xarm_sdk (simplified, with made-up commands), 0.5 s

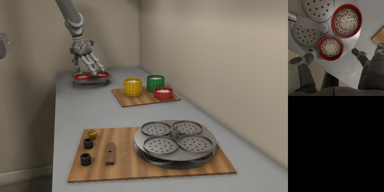R 513 295 98, 14 10 -98, 50 -87 -1, 104, tips 0 -65 176, 30 122 159, 0 62 178, -30 123 159. Base. Camera 277 -1125 434, 37 87 -33, 92 -39 -1
arm.set_servo_cartesian([513.2, 294.7, 97.7, -179.2, -10.0, 29.7])
arm.set_gripper_position(581)
arm.move_thumb(0.0, -65.1, 175.8)
arm.move_index(30.3, 122.5, 159.1)
arm.move_middle(0.0, 62.3, 178.2)
arm.move_ring(-30.3, 122.6, 158.8)
base.move(0.0, 0.0, 0.0)

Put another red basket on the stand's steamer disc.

arm.set_servo_cartesian([592.2, 211.5, 118.0, -179.8, -9.3, 13.0])
arm.set_gripper_position(586)
arm.move_thumb(0.0, -66.5, 175.7)
arm.move_index(30.3, 125.3, 156.4)
arm.move_middle(0.0, 62.8, 178.1)
arm.move_ring(-30.3, 124.5, 156.9)
